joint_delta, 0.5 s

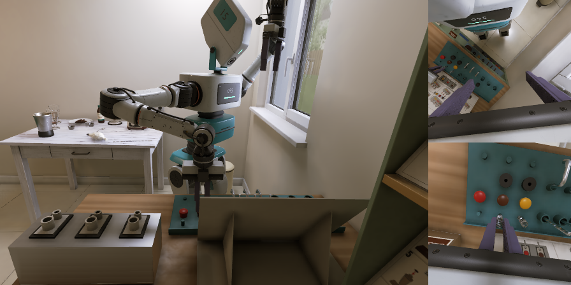R joints 79 91 -94 118 83 -77 78, 332 -430 82, 0 0 -100, 76 65 0, 16. L joints 144 13 -89 73 -39 114 -107, 320 40 546, 0 0 -100, 0 100 0, 128. Torso joints 393. Base. Camera 720 -933 539, -54 78 -33, 81 59 5

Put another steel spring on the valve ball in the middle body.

R559603581465576378354494 L501499500496500502499500 T499 B500500500
